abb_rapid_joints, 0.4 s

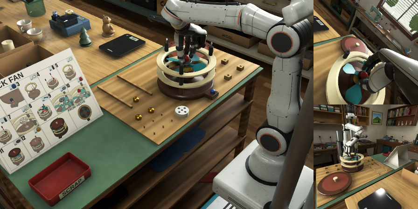R joints -4 0 100 -65 91 61, 564 -97 156, 0 0 -100, 23 -97 0, 36, tips 21 38 176, 34 96 178, 9 95 178, -14 57 94, -31 56 85. Torso joints 305. Base. Camera -240 860 883, 56 -54 -62, -71 -70 -3
MoveAbsJ [-3.6,0.2,99.6,-64.7,90.9,61.3], vmax, fine, tool0;
g_MoveTo 36.4;
Set_thumb [21.4,37.8,176.4];
Set_index [33.9,95.5,178.0];
Set_middle [9.0,95.5,177.5];
Set_ring [-14.2,57.1,93.5];
Set_little [-30.6,55.8,84.8];
Set_torso [304.8];
Set_base [0.0,0.0,0.0];

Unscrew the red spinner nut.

MoveAbsJ [-3.8,0.1,99.7,-64.8,91.1,61.3], vmax, fine, tool0;
g_MoveTo 30.2;
Set_thumb [21.4,40.3,176.4];
Set_index [34.0,90.7,178.1];
Set_middle [9.0,90.6,177.7];
Set_ring [-14.4,57.1,93.4];
Set_little [-30.3,55.9,84.8];
Set_base [0.0,-0.1,0.0];
